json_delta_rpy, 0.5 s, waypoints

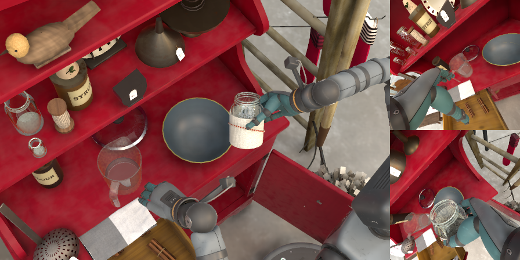R 457 -1 265, 28 83 -49, 50 -56 -66, 73, tips 14 3 125, 21 91 126, 4 90 126, -12 89 122, -27 89 109. L 432 305 253, 0 0 -100, -100 0 0, 96, tips 15 12 123, 21 -106 124, 4 -106 125, -13 -107 122, -28 -104 102. Camera 156 559 1446, 29 -33 -90, -71 -70 3

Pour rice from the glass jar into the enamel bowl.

{"right": {"position": {"x": 54.9, "y": 78.0, "z": -66.3}, "rotation": {"roll": 10.9, "pitch": 24.2, "yaw": -15.4}, "grip": 0.61, "thumb": {"thumb_x": 1.5, "thumb_y": 37.9, "thumb_z": -4.1}, "index": {"index_x": -0.4, "index_y": -22.7, "index_z": -1.0}, "middle": {"middle_x": 0.6, "middle_y": -14.2, "middle_z": -2.0}, "ring": {"ring_x": 0.6, "ring_y": -8.9, "ring_z": -0.1}, "little": {"little_x": -0.1, "little_y": 0.7, "little_z": 0.2}}, "left": {"position": {"x": 0.8, "y": 0.3, "z": -0.5}}}
